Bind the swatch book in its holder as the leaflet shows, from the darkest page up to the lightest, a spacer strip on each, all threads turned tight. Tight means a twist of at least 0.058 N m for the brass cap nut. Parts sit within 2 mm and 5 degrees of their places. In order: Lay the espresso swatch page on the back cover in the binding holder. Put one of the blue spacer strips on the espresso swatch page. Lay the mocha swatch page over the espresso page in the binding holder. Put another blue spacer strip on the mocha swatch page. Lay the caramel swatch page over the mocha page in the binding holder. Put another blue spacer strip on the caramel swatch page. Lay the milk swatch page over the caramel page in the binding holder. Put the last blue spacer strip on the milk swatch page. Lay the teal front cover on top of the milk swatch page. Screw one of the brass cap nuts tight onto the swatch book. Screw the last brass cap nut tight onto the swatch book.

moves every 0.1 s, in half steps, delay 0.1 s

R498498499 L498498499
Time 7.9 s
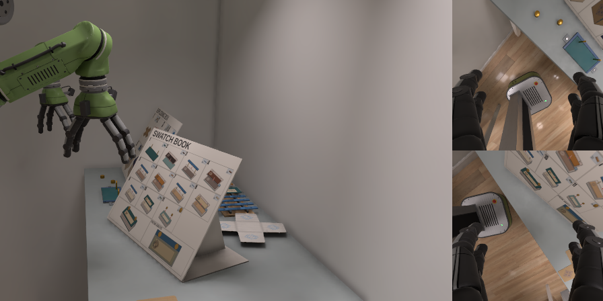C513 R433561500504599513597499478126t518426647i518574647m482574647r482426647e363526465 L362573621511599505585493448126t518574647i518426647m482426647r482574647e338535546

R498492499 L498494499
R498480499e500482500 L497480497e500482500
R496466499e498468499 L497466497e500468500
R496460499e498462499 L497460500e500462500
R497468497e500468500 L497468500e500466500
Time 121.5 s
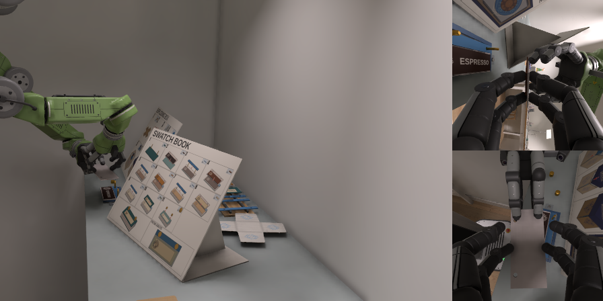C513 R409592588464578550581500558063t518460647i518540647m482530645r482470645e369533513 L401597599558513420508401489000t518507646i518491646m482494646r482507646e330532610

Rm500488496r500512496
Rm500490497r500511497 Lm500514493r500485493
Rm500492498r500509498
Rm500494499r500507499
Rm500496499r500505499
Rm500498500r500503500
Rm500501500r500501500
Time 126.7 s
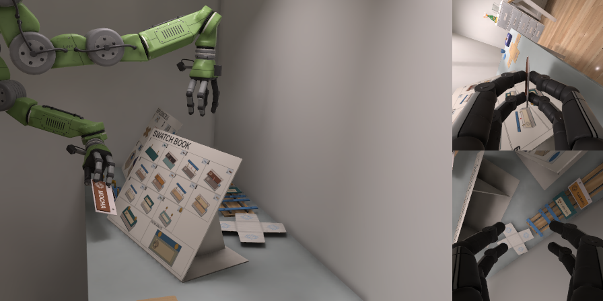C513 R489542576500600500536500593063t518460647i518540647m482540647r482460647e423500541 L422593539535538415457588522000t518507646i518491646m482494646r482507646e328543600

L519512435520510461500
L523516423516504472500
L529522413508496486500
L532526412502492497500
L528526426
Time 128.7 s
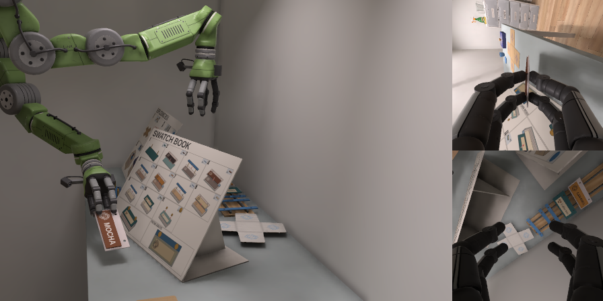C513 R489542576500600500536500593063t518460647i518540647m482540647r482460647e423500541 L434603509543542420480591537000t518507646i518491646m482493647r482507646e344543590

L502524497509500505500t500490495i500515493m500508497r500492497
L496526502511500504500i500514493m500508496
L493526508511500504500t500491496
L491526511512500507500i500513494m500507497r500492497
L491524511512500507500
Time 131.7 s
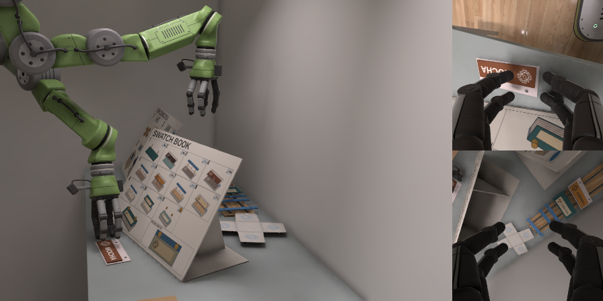C513 R489542576500600500536500593063t518460647i518540647m482540647r482460647e422500542 L434617511516594470455534583042t518529646i518471646m482471647r482529647e368522569

L496496507t500502500i500497500m500497500r500503500
L495498509t500504500i500495500m500495500r500505500
L494498510t500503500e492508509
L496496511e492508509
L493498512e492506509
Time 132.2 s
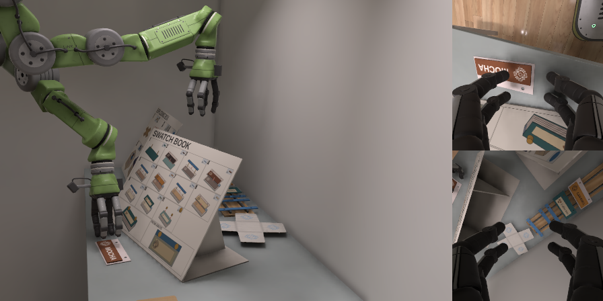C513 R489542576500600500536500593063t518460647i518540647m482540647r482460647e422500542 L433617513516594469455535583053t518535646i518465646m482465647r482535647e366523571

Le497502505
hold
hold
L499482497499494502500t500501500i500499500m500499500r500501500
L502464492495484504500
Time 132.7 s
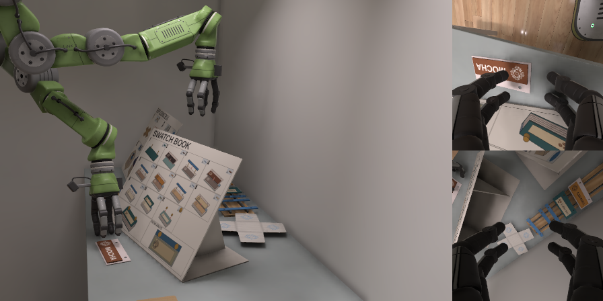C513 R489542576500600500536500593063t518460647i518540647m482540647r482460647e422500541 L433616514516594469455534582055t518535646i518464646m482465647r482535646e365523572

L505464487487468506500t500501500
L505474482481452512500
L507480479479446516500
L510482474478446515500
L511486472477446517500
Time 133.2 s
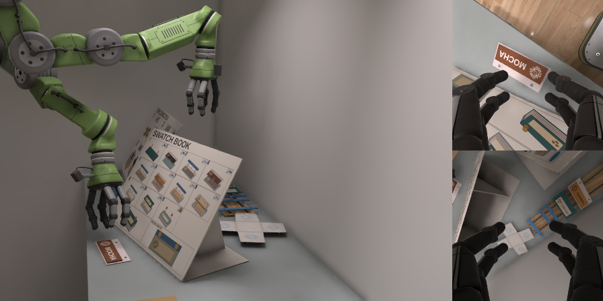C513 R489542576500600500536500593063t518460647i518540647m482540647r482460647e422500541 L435609510519591463425538554056t518536646i518464646m482464647r482536646e364521572

L512490470476446518500
L510494471475446520500
L509498473475448520500
L509502475475448523500
L508504477475450523500
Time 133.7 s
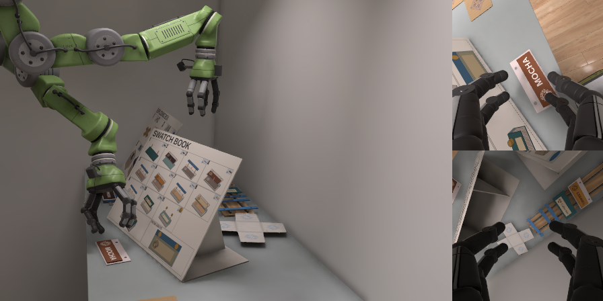C513 R489542576500600500536500593063t518460647i518540647m482540647r482460647e422500541 L439607501524585454404528502056t518536646i518464646m482464647r482536646e367519570

L505508482474450522500
L504510489474452522500
L501510494476460521500
L499508497481470517500
L497504501491482508500
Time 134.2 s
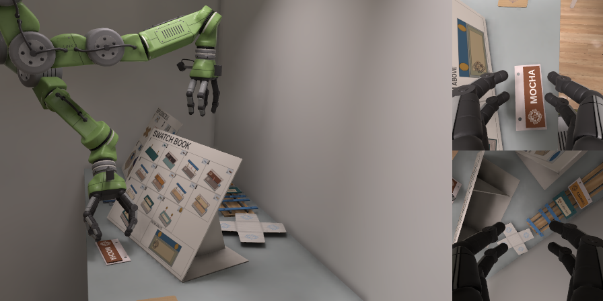C513 R489542576500600500536500593063t518460647i518540647m482540647r482460647e422500541 L441610497528579446410501456056t518536646i518464646m482464647r482536646e370519568

L497500501
L496498500500500500500
hold
hold
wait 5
L497516501
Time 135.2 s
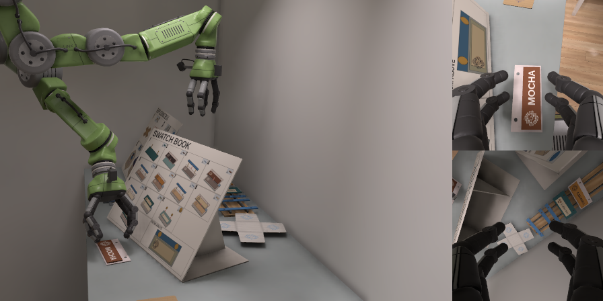C513 R489542576500600500536500593063t518460647i518540647m482540647r482460647e422500541 L441610497528579446411500453056t518536646i518464646m482464647r482536646e370519568

L497532501
L497532501
L498522499
L497510501e496518502
hold
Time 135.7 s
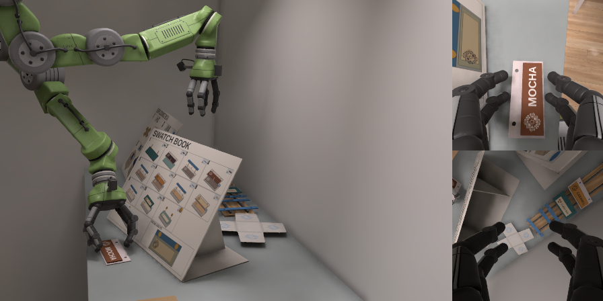C513 R489542576500600500536500593063t518460647i518540647m482540647r482460647e422500541 L441617497528579446411500454056t518536646i518464646m482464647r482536646e372521566

hold
Lm500499500
L497500501t500497500i500503500m500503500r500497500
Lt500492500i500508500m500509500r500492500
Lt500499500i500502500m500503500r500497500
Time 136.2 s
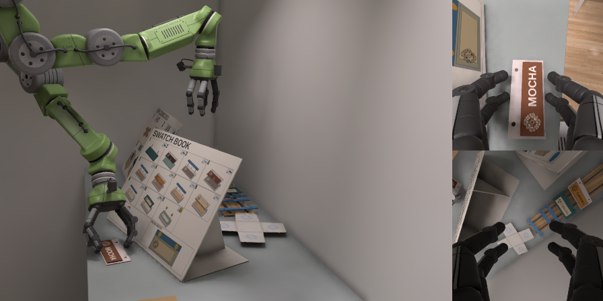C513 R489542576500600500536500593063t518460647i518540647m482540647r482460647e422500542 L441617497528579446411500454055t518536646i518464646m482464647r482536646e371523567

Lt500495499i500508499m500509499r500492499
Lt500493499i500511498m500511498r500489498
Lt500492499m500511498r500489498
Lt500494499i500507499m500511498r500490498
hold
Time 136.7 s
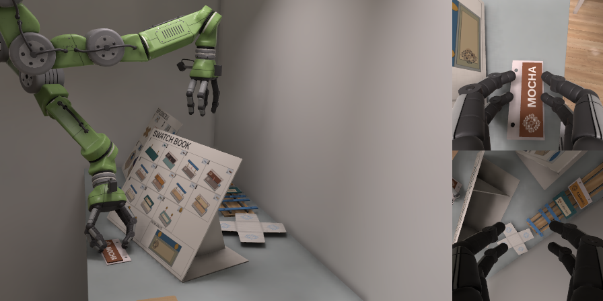C513 R489542576500600500536500593063t518460647i518540647m482540647r482460647e422500542 L441617497528579446411500454033t518526646i518477645m482470646r482529646e371523567

Lt500499500
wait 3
L495498501
L496496502e494506506
L497494501
L497492501
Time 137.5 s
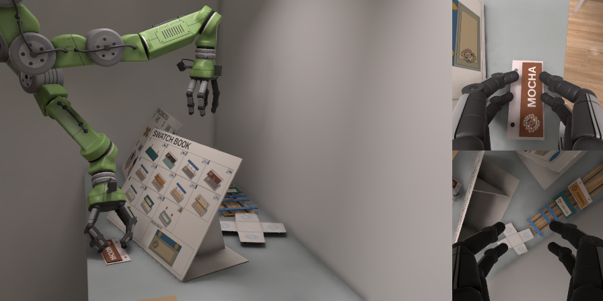C513 R489542576500600500536500593063t518460647i518540647m482540647r482460647e423500542 L441617497528579446411500453028t518523645i518480644m482470647r482529646e371524567

L498490499
L497490501
L498488499
L497490501
L497492501
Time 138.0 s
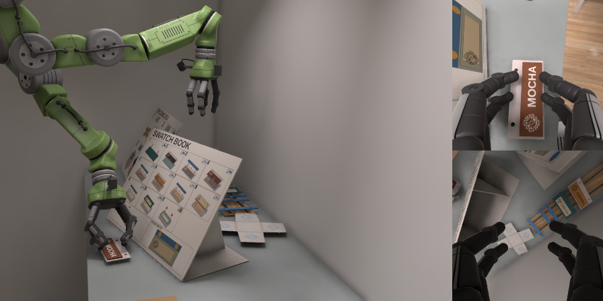C513 R489542576500600500536500593063t518460647i518540647m482540647r482460647e423500542 L441615497528579446411500453028t518523645i518480644m482470647r482529646e370524568

L497494501
hold
L497496501
hold
hold
L493478508e481514517
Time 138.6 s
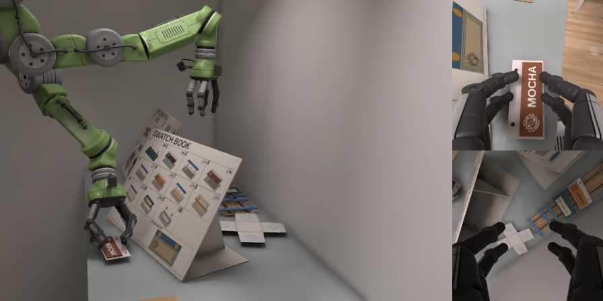C513 R489542576500600500536500593063t518460647i518540647m482540647r482460647e423500542 L441614497528579446411500454028t518523645i518480644m482470647r482529646e369524568

L488458516e464522530
L480444535500502500500
L470440552
L464444567500504500500
L462450575
